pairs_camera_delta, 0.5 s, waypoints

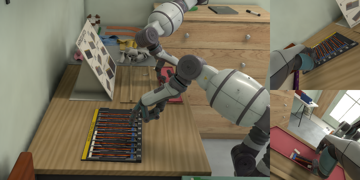R 164 -45 1677, -2 91 42, 100 1 3, 11, tips 24 36 133, 26 81 136, 9 55 92. L 65 122 1204, -1 91 41, 100 0 3, 0, tips 44 -96 117, 40 -136 150, 7 -50 81. Base. Camera 697, 3 -91 -42

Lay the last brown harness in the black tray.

R: position x=-7 y=+13 z=-31 rotation rx=+0.1 ry=-3.2 rz=-1.5 thumb thumb_x=+1 thumb_y=+0 thumb_z=+1 index index_x=+0 index_y=+1 index_z=+0 middle middle_x=+0 middle_y=+0 middle_z=+0 | L: position x=+0 y=+0 z=+0 thumb thumb_x=+0 thumb_y=+0 thumb_z=+0 index index_x=-1 index_y=+0 index_z=+0 middle middle_x=+0 middle_y=+0 middle_z=+0 | base forward=+0 left=+0 turn_left=+0.0
